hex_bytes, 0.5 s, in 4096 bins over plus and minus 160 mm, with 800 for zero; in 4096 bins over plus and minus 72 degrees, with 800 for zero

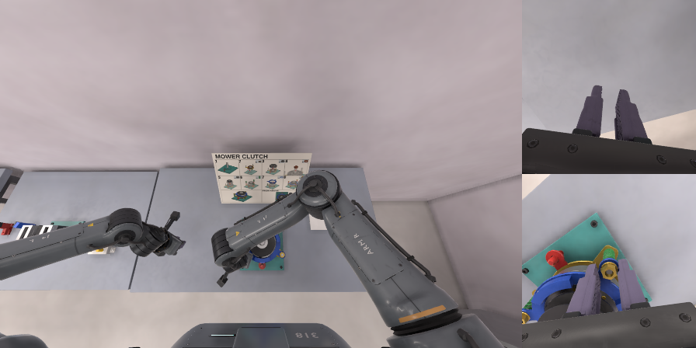R -80 794 -28, 1 100 0, -93 1 37, 26. L -326 743 21, 0 100 0, 87 0 -50, 20. Base. Head 0 67. Camera 901, 0 92 39, 100 0 0

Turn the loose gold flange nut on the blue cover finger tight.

8048038007FF802987FFF800800800800800800C83800800800800800
